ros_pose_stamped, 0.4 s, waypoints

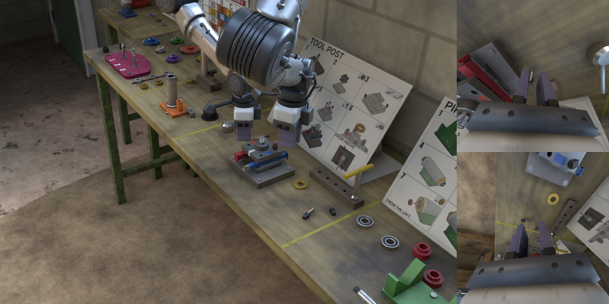R -16 -138 179, 0 1 -100, 90 44 0, 22. L 29 109 55, 0 0 -100, 61 79 0, 18. Base. Camera -717 -904 818, 47 69 -55, 82 -57 -1
right_pose: {position: {x: -0.0157, y: -0.1375, z: 0.1786}, orientation: {x: -0.528, y: -0.849, z: -0.002, w: 0.001}}
right_gripper: {position: 0.0220}
left_pose: {position: {x: 0.0286, y: 0.1089, z: 0.0552}, orientation: {x: -0.323, y: -0.946, z: 0.002, w: 0.000}}
left_gripper: {position: 0.0176}
base: {forward: 0.0000, left: 0.0000, turn_left: 0.000}

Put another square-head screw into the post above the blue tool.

right_pose: {position: {x: -0.0152, y: -0.1382, z: 0.1787}, orientation: {x: -0.528, y: -0.849, z: -0.002, w: 0.001}}
left_pose: {position: {x: 0.0297, y: 0.1082, z: 0.0134}, orientation: {x: -0.328, y: -0.945, z: 0.002, w: -0.001}}
